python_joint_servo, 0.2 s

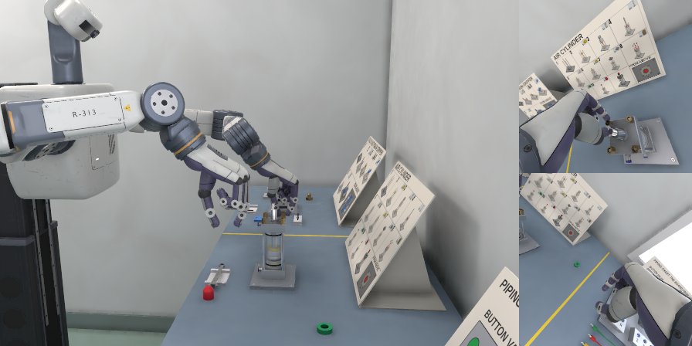R joints 129 83 -122 117 82 -61 26, 500 -370 273, 0 0 -100, 98 17 0, 12, tips 15 28 124, 16 66 126, 7 44 74, -10 40 66, -22 39 60. L joints 82 19 -87 97 46 -94 94, 583 21 175, 0 -1 -100, -95 -30 0, 1, tips 15 -35 124, 16 -58 125, 6 -44 74, -10 -40 66, -21 -39 59. Torso joints 710. Base. Camera 629 -1146 517, -9 98 -20, 100 9 -1
right.servo_j([2.259, 1.445, -2.123, 2.038, 1.434, -1.063, 0.460])
right.gripper.move(0.012)
right.move_thumb(0.015, 0.028, 0.124)
right.move_index(0.016, 0.066, 0.126)
right.move_middle(0.007, 0.044, 0.074)
right.move_ring(-0.010, 0.040, 0.066)
right.move_little(-0.022, 0.039, 0.060)
left.servo_j([1.430, 0.325, -1.519, 1.698, 0.797, -1.646, 1.644])
left.gripper.move(0.001)
left.move_thumb(0.015, -0.035, 0.124)
left.move_index(0.016, -0.058, 0.125)
left.move_middle(0.006, -0.044, 0.074)
left.move_ring(-0.010, -0.040, 0.066)
left.move_little(-0.021, -0.039, 0.059)
torso.move(0.710)
base.move(0.000, 0.000, 0.000)

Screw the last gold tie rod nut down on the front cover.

right.servo_j([2.259, 1.445, -2.123, 2.039, 1.433, -1.064, 0.462])
right.move_index(0.015, 0.066, 0.126)
right.move_middle(0.006, 0.043, 0.073)
right.move_little(-0.021, 0.039, 0.060)
left.servo_j([1.431, 0.365, -1.520, 1.730, 0.798, -1.566, 1.541])
left.gripper.move(0.000)
left.move_thumb(0.016, -0.044, 0.121)
left.move_index(0.017, -0.050, 0.122)
left.move_middle(0.006, -0.044, 0.071)
left.move_ring(-0.010, -0.040, 0.063)
left.move_little(-0.021, -0.039, 0.057)
